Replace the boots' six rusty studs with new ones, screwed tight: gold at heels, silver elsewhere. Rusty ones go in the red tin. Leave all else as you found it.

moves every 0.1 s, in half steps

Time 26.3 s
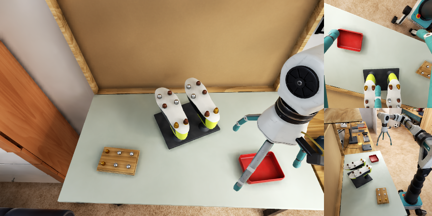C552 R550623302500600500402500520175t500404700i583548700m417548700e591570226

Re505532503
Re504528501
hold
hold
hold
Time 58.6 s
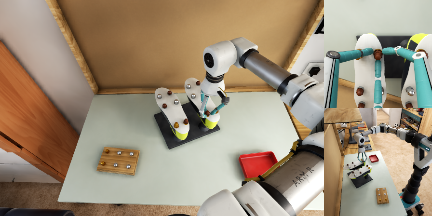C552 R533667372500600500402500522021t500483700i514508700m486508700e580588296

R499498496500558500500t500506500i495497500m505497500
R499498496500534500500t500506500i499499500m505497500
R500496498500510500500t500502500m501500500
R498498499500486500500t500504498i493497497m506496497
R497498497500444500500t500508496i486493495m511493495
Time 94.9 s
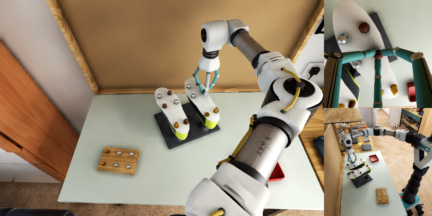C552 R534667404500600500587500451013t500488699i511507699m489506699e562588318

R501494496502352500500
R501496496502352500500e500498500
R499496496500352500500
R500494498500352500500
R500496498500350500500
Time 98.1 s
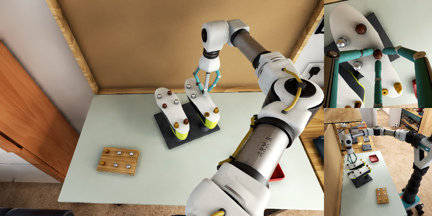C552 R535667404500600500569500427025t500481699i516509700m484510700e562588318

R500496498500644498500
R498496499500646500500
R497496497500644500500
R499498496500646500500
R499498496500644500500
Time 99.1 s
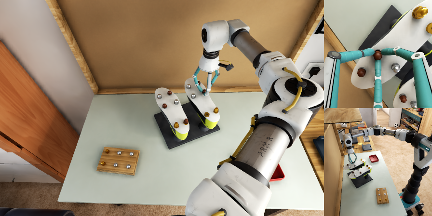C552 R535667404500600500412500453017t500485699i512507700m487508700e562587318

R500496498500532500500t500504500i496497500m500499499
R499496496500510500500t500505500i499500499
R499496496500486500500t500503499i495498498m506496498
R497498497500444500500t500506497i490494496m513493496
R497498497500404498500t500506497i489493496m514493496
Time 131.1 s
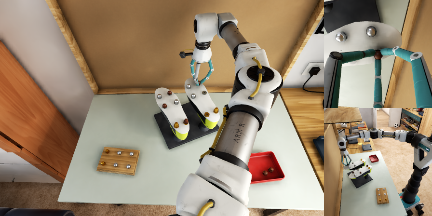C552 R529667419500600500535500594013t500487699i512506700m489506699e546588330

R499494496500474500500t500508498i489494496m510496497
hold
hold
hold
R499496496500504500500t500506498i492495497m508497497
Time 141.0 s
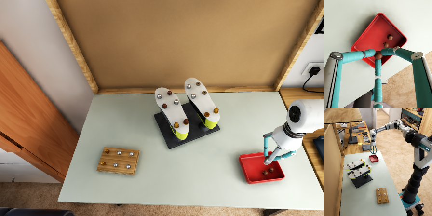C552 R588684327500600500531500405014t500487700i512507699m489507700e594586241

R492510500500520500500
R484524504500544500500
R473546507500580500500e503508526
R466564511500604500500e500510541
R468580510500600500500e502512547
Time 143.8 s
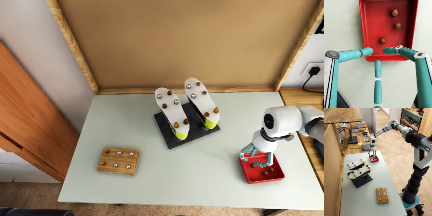C552 R575695333500600501455500411026t500481699i517510699m484509700e594586252

R400396544498532500500e497506538
R396396545498534500500
R392396546498534500500
R392396546500536500500
R392396546500536500500
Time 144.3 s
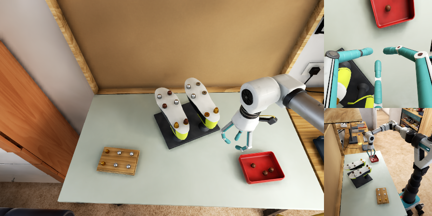C552 R555675342500600500436500423026t500481699i517510699m484509700e593587261

R392396546500536500500
R392396546500536500500
R392400546500534500500
R392408546500536500500
R390434547500536500500
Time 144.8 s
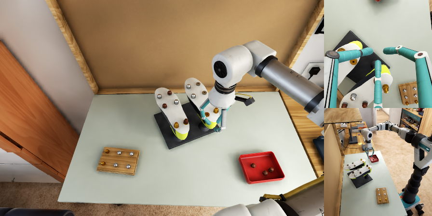C552 R534656352500600500419500441026t500481699i517510699m484509700e588585279

R387464550500536500500
R387504550498534500500e452488603
R390532547500532500500
R409542540500526500500
R433536527500520500500
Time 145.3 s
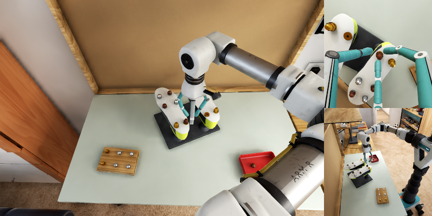C552 R514658361500600499408500460026t500481699i517510699m484509700e578583299

R460522514
hold
hold
hold
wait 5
R499508496
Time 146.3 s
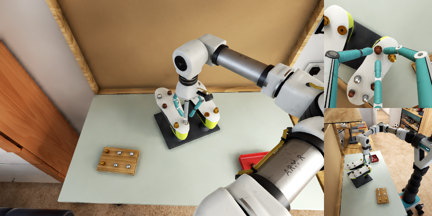C552 R510660363500600499407500463026t500481699i517510699m484509700e576584303

R499518496
R499530496
R498534499
R498530499
R497524497
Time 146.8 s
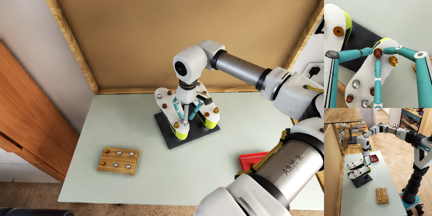C552 R510666363500600499407500463026t500481699i517510699m484509700e576585303

R497514497
hold
hold
Rt500503500i498499500m503498500
R500498498t500505500i496498500m505497500
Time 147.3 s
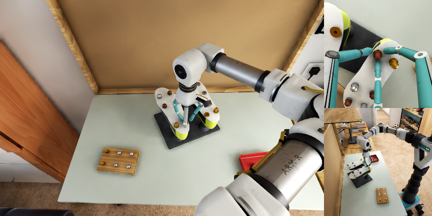C552 R510668363500600499407500463025t500481699i517510699m484509700e575586303

hold
Rt500505500i496498500m505497500
Rt500505500i497498500m501500499
Rt500501500i497498500
Rt500501499i500499500m502498499
Rt500508497i492495497m512492496
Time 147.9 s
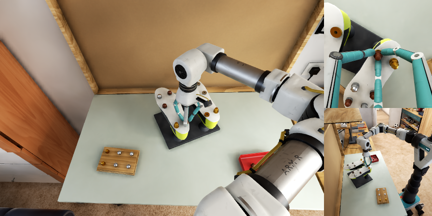C552 R510668363500600499407500463014t500487699i512507699m488507700e576586303

Rt500514495i485491494m519488493
Rt500515495i483491493m519489492
R499496496502498500500
R499496496502488500500i484491493
R497496497500476500500t500513495
R497496497500462500500
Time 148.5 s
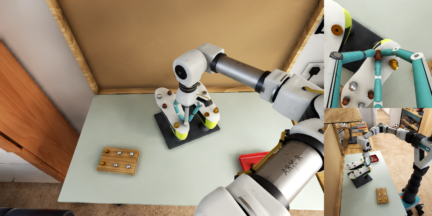C552 R510668363500600500410500457012t500488699i510507699m488506699e576586303

R497496497500452500500
R497496497500444500500
R497496497500440500500i486489494m520492493
R498496499500436500500t500515495i485486493m523492491
R498496499500436500500t500517494i484484492m527492490
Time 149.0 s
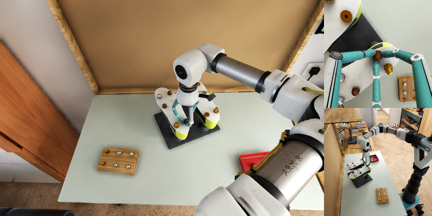C552 R511668363500600500433500426012t500488699i507509698m486503699e576586303

R496496499500438500500t500519493i484481490m531492488
R496496499500446500500i486480491m531494489e500496500
R494496500500460500500i488479491m532496488
Ri488478491m532497488
hold
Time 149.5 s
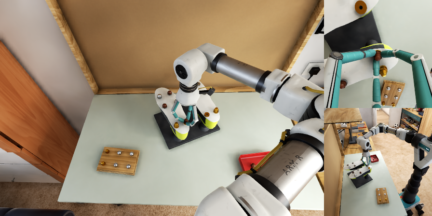C552 R510668363500600500457500410012t500488699i510506699m488505699e576586303

Rt499519493i486478490m532497488
Rt499519493i478485489m525489489
Ri473490489m518485491
R504498493500494500500t499517494i473495490m512483493
R505498495500458500500t500515495i475497492m509484494
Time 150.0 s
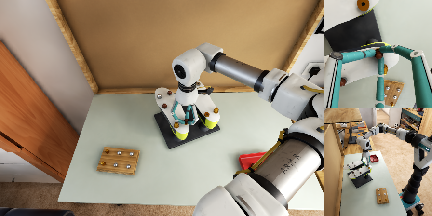C552 R510668363500600500459500409012t500488699i515501699m495510699e575586304

R505496495500414500500t500514495i477498492m508484494
R503496495500378500500t500513495i479497493m509486494
R501498496502362500500i482495493m512487494
R499498496502356500500t500511497i486493495m513490495e501498498
R497496497502354500500t500509497i491493496m513494495
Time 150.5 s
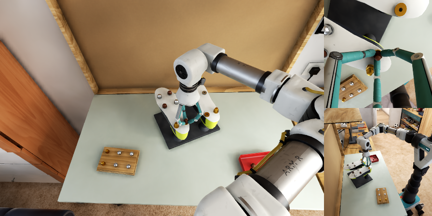C552 R511668363500600500538500408013t500487699i510507698m487505700e576586303

R497496497500352498500t500511497i491492496m516494495
R497498497500352498500t500510497i492493496m514495495
R499498496500352500500t500508497i493495497m511496496
R499498496500352500500i492495497e505498495
R499496496500352500500m510495497
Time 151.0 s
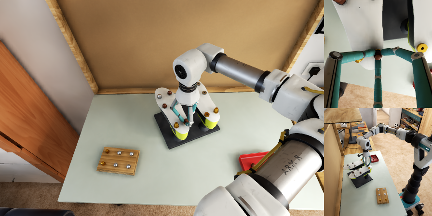C552 R510668363500600500598500482013t500487699i512506699m489506699e576586303

R499496496500352500500t500510497i489494496m511494496
R499496496500352500500t500511497i488494496m512493496
R500496498500352500500t500512497i486493495m514492495
R500496498500352500500e505500495
R500498498500352500500t500511496
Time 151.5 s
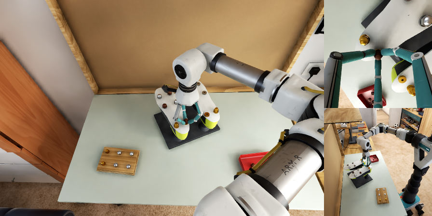C552 R510668363500600500569500573013t500488699i511507699m489507699e576586303

R500498498500352500500
R500498498500352500500e505496495
R500496498500352500500t500507498i491494497m509494497
R500496498500358500500t500508498i490494496m510494497
R500496498500396500500i491494496
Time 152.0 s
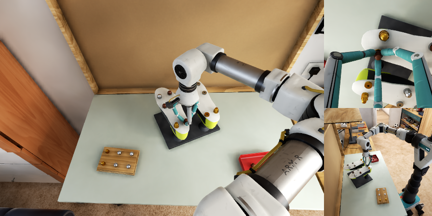C552 R510668363500600500478500598013t500487699i512507699m489507700e576585303

R500498498500438500500
hold
Ri490494496m510494496
hold
hold
R500498498500504500500t500506498i493496497m507495497
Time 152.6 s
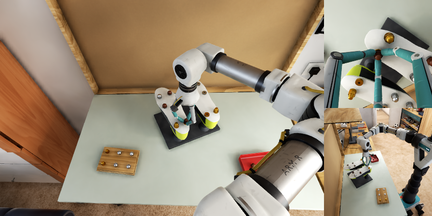C552 R510668363500600500460500592013t500488699i512507699m489507700e576586303

R500498498500510500500t500502499i497499499m502498499
R500498498500522500500t500499500i501500500m499500500
R500498498500540500500t500499500i501501500m499501500
R497498497500576500500t500498500i501501500m498501500
R497496497500610500500t500498500i502502500m498501500e501500498
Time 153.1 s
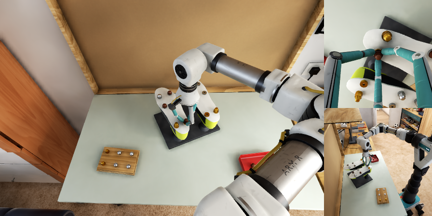C552 R511668363500600500479500598017t500486699i514508699m487508700e576586303

R497496497500636500500t500495500i503502500m496502500
R497496497500646500500i503502500
R498498499500652500500
R500498498500652500500i500500501e500498500
R500498498502654500500i499500500
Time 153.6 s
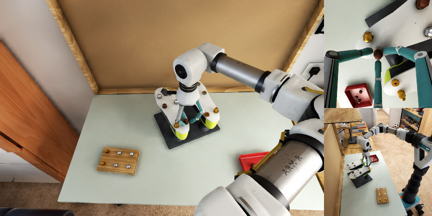C552 R510668363500600499568501574026t500481700i517510699m484510700e576586303

R497496497502654500500i499500500
R497496497500654500500
R497496497500652500500
R500498498500652500500e501500498
R498498499500654500500
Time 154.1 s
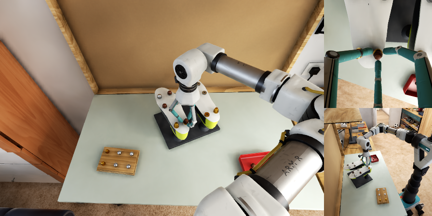C552 R510668363500600500598500480025t500481700i516510699m484510700e576586303

R500498498500654500500
R497498497500654500500
R499498496500654500500e501500498
R499498496500654500500
R498496499500654500500
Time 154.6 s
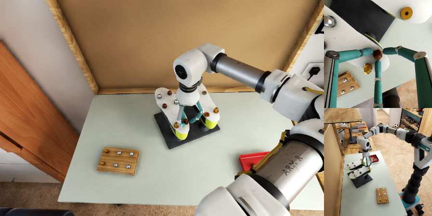C552 R510668363500600500533500405025t500481700i516510699m484510700e576586303

R497496497500652500500
R498498499500652500500e500498500
R498498499500652500500
R498496499500654500500
R499496496500654500500
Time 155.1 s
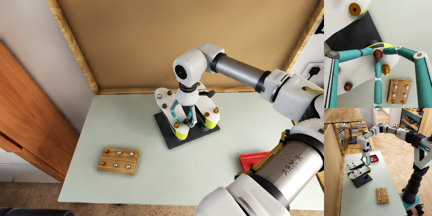C552 R510668363500600500436500423025t500481700i516510699m484510700e576586303

R499496496500654500500
R499498496500648500500t500503500i498498500m503498500e501500498
R499498496500624500500t500505500i496497500m505497500
R498498499500592500500t500505500
R498498499500558500500t500505500i496498500m505497500
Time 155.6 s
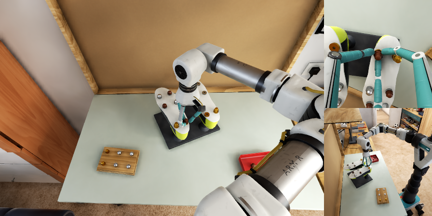C552 R510668363500600500400500504017t500485700i513507700m487508700e576586303

R498498499500532500500t500505500i495498500m501499500
R500498498500510500500t500501500i498499500m502498499
R499498496500486500500t500505498i493496497m507495497
R499498496500444500500t500507497i489494495m512493495
R498498499500404500500m511493496
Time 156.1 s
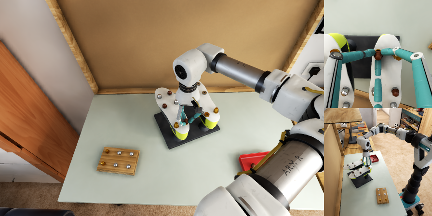C552 R510668363500600500400500509014t500487699i511507699m488507700e576586303

R498496499500372500500i491494497m511494496e500496500
R498496499500358500500i492494497
R498496499500352500500m512495496
R499496496500352500500
R499496496500350500500
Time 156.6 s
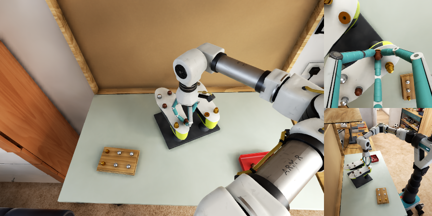C552 R510668363500600500432500427013t500487699i511507699m488506700e576586303

R499496496500350500500
R499496496500350500500e500498500
R499496496502350500500t500508497i491494496m512495496
R497496497502350500500t500509497i490493496m514495495
R499496496502350500500t500510496i489492495
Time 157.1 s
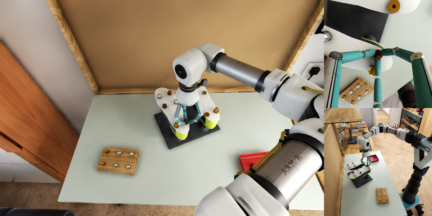C552 R510668363500600500526500403013t500487699i511506699m488506700e576586303

R499496496500350500500
R499496496500350500500t500507497i492495496m511496496e501496498
R500496498500352500500t500509498i490494496m512495496
R500496498500352500500t500510497i489494495m513495495
R500496498500350500500t500511497i487493495m514494495
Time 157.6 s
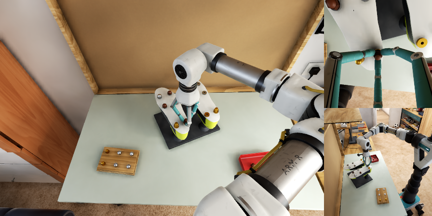C552 R510668363500600500595500470013t500487699i512506699m489506699e576585303

R499496496500350500500t500508498i491495497m510496497
R499496496500350500500m511496496
R499496496500350500500t500509497i489494496m512495496e505498495
R499496496500350500500t500507497i491494496m510496496
R500496498500350500500t500508497i489494496m511495496
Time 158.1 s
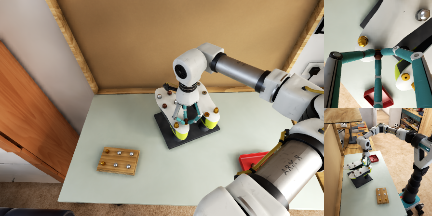C552 R510668363500600500576500565013t500487699i512506699m489507699e576586303

R500496498500350500500t500509497i487493495m512494495
R500496498500350500500t500507498i490494496m509495497
R500496498500350500500e500496500
R500496498500358500500
R497496497500396500500
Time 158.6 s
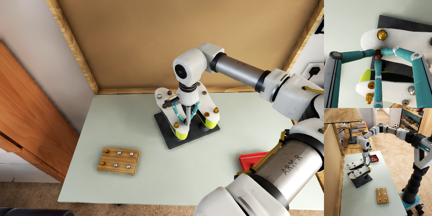C552 R510668363500600500487500599013t500487699i512506699m489507700e576585303

R497496497500438500500
hold
hold
hold
hold
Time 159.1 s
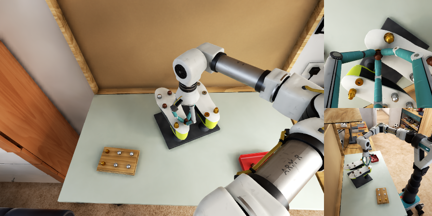C552 R510668363500600500460500592013t500487699i512506699m489507700e576585303

R500496498500504500500t500505498i493496497m508496497
R500496498500510500500t500502499i497499499m503499499
R500496498500524500500t500499500i501500500m499500500
R499496496502542500500t500499500i501501500m499501500
R499496496502576500500t500498500i501501500m498501500
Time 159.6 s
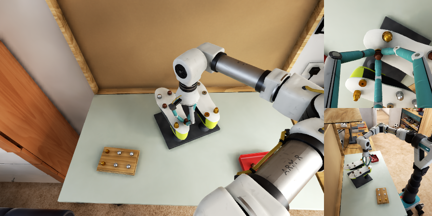C552 R510667363500600500474500597017t500486699i514507700m488508700e576585303

R497496497500608500500t500498500i502501500m498501500
R498496499500634500500t500496500i503502500m497502500
R498498499500646500500t500498500e500498500
R498498499500652500500i501501500m497501500
R497498497500652500500t500499500
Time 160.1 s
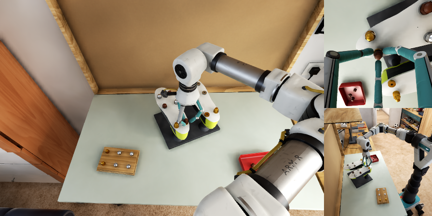C552 R510667363500600500560500580024t500482699i517509700m484510700e576585303

R498496499500652500500
R500498498500652500500
R500498498500654500500e501498498
R500496498500654500500
R499496496500654500500
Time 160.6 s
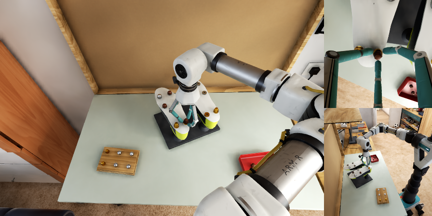C552 R510667363500600500600500490025t500481699i517509700m483510700e576585303

R497496497500654500500
R497498497500654498500
R498498499500652498500
R498498499500652498500e503496497
R500498498500652500500
